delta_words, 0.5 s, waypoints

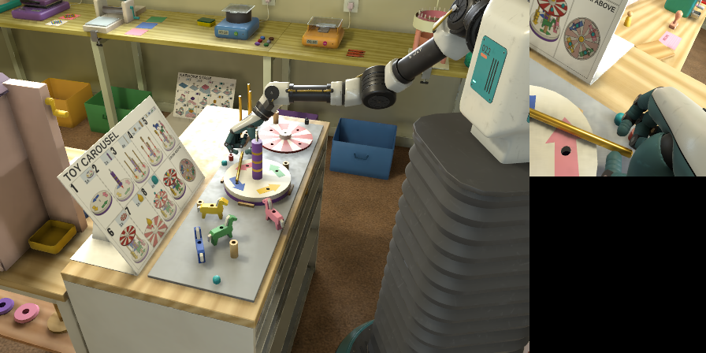R -73 808 1251, -3 93 -37, -100 0 6, 9, tips 18 30 107, 18 64 108, 6 43 74, -10 40 66, -21 39 60. Base. Camera 1652, 0 58 81, 100 0 0

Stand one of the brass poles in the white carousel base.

R down 13 tipaway 0 open 1t500500500i500500500m500500500r500500500l501500500 B500500500
